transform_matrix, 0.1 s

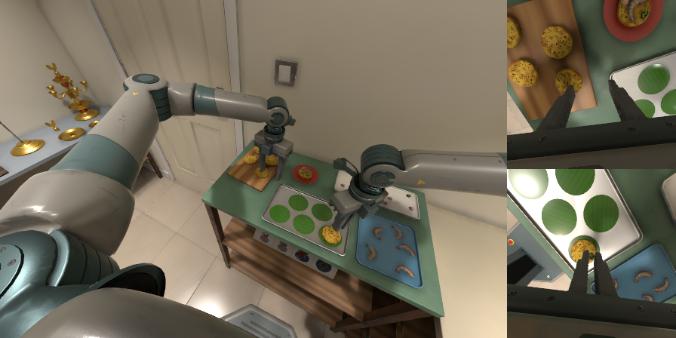R 482 -99 59, 1 0 -100, 68 -73 1, 11. L 606 172 58, 0 0 -100, -25 -97 1, 66. Base. Camera 130 33 580, 64 29 -71, 41 -91 0
right matrix: 0.732 0.681 0.009 0.482 0.681 -0.732 -0.004 -0.099 0.004 0.009 -1.000 0.059; gripper: 0.011
left matrix: 0.969 -0.249 -0.002 0.606 -0.249 -0.969 -0.005 0.172 -0.001 0.005 -1.000 0.058; gripper: 0.066
base: 0.000 0.000 0.000

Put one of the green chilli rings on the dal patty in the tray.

right matrix: 0.668 0.744 -0.003 0.447 0.744 -0.668 0.000 -0.087 -0.002 -0.003 -1.000 0.049; gripper: 0.010
left matrix: 0.968 -0.252 -0.002 0.628 -0.252 -0.968 0.002 0.216 -0.003 -0.002 -1.000 0.049
